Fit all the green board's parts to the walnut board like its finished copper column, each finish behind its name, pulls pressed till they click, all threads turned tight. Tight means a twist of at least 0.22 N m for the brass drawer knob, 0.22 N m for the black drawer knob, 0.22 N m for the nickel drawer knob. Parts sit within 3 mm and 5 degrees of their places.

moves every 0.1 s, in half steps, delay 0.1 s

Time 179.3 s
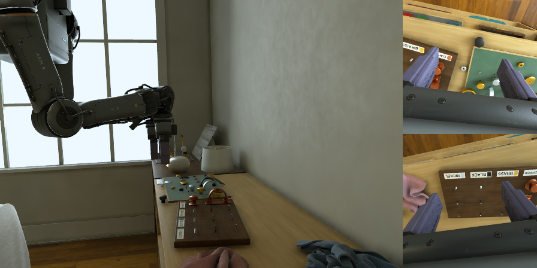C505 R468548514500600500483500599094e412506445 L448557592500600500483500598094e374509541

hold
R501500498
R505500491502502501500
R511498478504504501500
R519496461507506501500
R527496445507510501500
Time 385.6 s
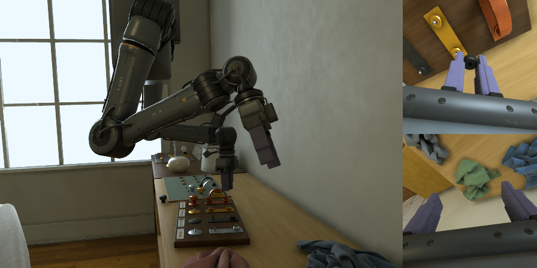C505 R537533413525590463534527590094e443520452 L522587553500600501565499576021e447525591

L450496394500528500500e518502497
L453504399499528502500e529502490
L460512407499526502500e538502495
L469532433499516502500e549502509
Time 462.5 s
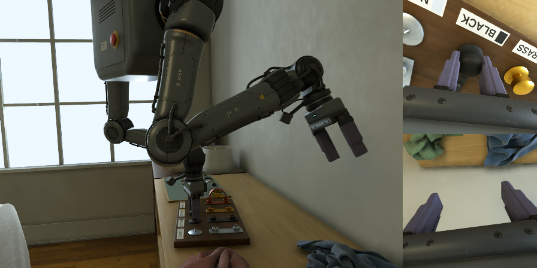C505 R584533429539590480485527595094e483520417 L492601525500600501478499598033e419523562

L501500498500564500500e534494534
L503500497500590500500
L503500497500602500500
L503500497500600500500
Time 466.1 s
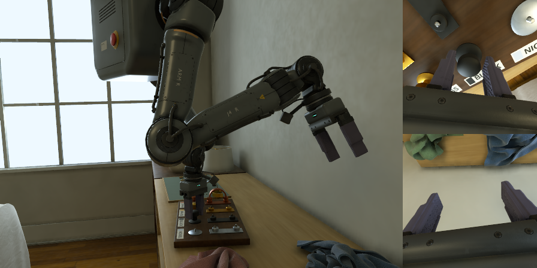C505 R584533428539590480485527595094e483520417 L492601525500600499431499428044e477493589

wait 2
L500500500500454500500
L500500500500408500500
L499500502500394500500e455532504
L502500501500394500500
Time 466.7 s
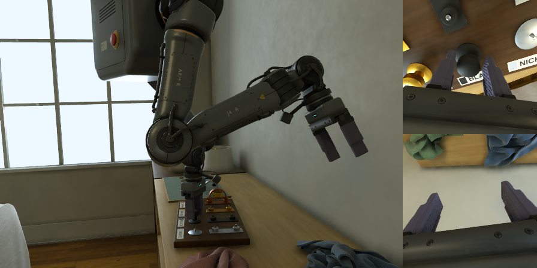C505 R584533429539590480485527595094e483520417 L492601525500600499469499405044e470498590

L502500501500394500500
L500500500500394500500
L500500500500394500500
L500502500500394500500
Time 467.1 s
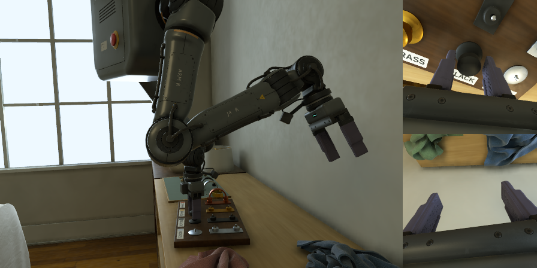C505 R584533429539590480485527595094e483520417 L492601525500600499549499413044e459505589

L500502500500394500500
L500500500500394500500
L500500500500394500500
L500500500500394500500
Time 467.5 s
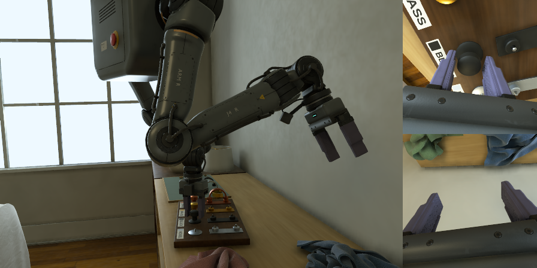C505 R584533428539590480485527595094e483520417 L492601525501600499597499477044e447512585

L500500500502396501500
L500500500502394501500
L501500498501394498500
L498500499501394498500e450520464
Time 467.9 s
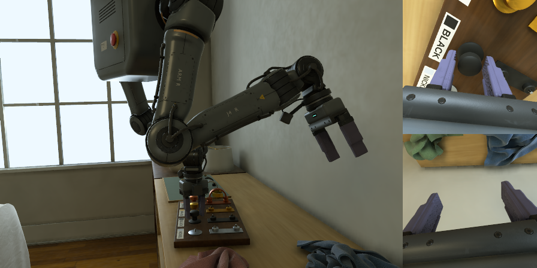C505 R584533428539590480485527595094e483520417 L492601525500600500583500556044e436518577

L500500500500394500500
L502500501500394500500
L500500500500394500500
L498500499501396498500
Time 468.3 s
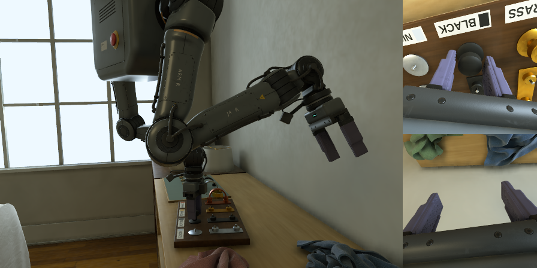C505 R584533428539590480485527595094e483520417 L492601525500600500516500599044e424522566

L500500500501396498500
L500498500501394498500
L501500498501394498500
L501500498501396498500
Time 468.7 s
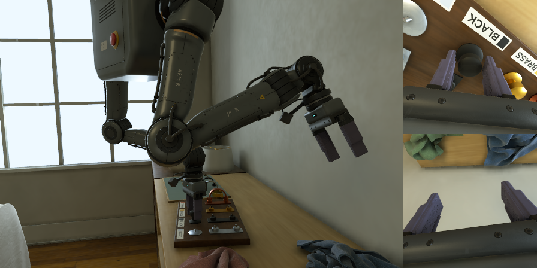C505 R584533429539590480485527595094e483520417 L492601525499600501438499578044e414523557

L502498501500396497500e478498479
L500500500498396499500
L500500500500394500500
L501500498501396498500
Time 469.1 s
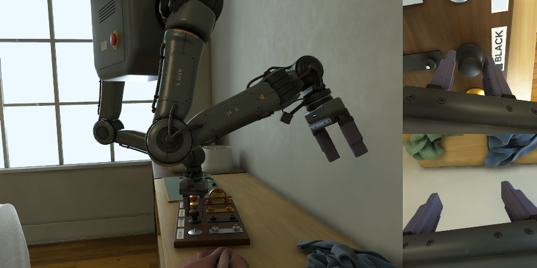C505 R584533429539590480485527595094e483520417 L492601525499600499400499508044e409523551

L501500498501396498500
L500500500500394500460
L500498500500394500460
L500500500502402501460
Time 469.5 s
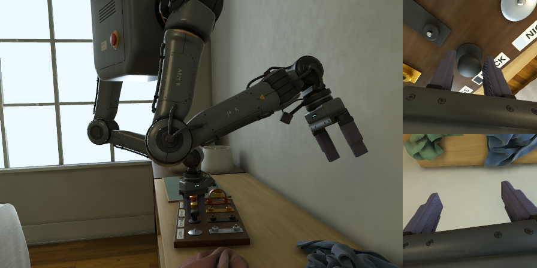C505 R584533429539590480485527595094e483520417 L492601525500600499427499432044e407523544

L500500500503442500500
L500500500501482498500
L500500503500498500463
L498500499
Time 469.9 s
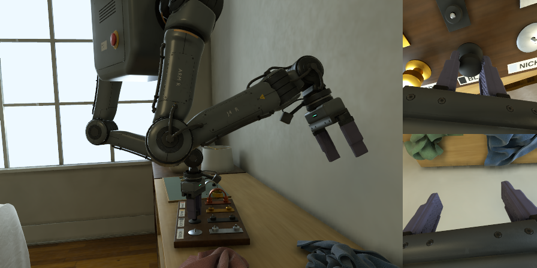C505 R584533429539590480485527595094e483520417 L492601525500600500456500410033e407523543

hold
hold
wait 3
L498500499500546500500
L498500499500590500500
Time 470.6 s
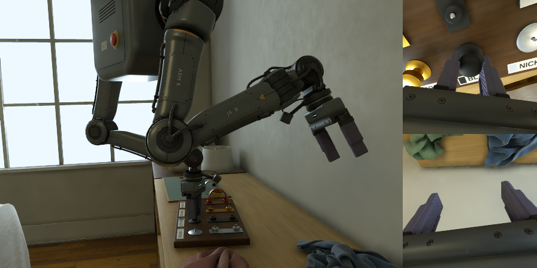C505 R584533429539590480485527595094e483520417 L492601525500600500451500413033e407523544

L498500499500604500500
L498500499500604500500
L498500499500604500500
L500500500502604501500
